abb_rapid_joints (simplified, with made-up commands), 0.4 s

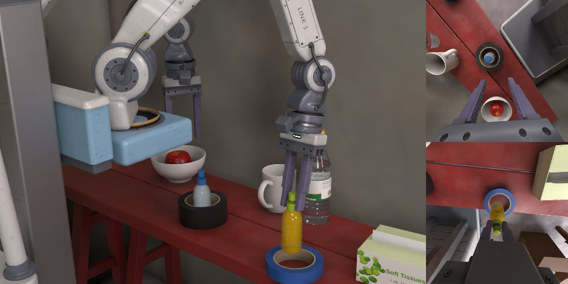R joints 48 36 127 -22 29 -28, 451 -438 642, -25 0 -97, 0 -100 0, 21. L joints -52 28 123 0 30 110, 500 -100 696, 0 0 -100, -84 54 0, 50. Torso joints 501. Camera -407 -1051 1134, 68 65 -33, 68 -73 -4
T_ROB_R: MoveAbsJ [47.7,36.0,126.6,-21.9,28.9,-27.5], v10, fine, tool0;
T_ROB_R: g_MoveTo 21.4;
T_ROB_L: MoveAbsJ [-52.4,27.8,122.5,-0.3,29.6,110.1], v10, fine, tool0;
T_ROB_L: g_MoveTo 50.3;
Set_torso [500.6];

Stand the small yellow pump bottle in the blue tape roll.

T_ROB_R: MoveAbsJ [48.2,36.5,125.8,-22.4,29.0,-27.6], v20, fine, tool0;
T_ROB_R: g_MoveTo 15.4;
T_ROB_L: MoveAbsJ [-52.5,27.8,122.5,-0.4,29.6,110.1], v10, fine, tool0;
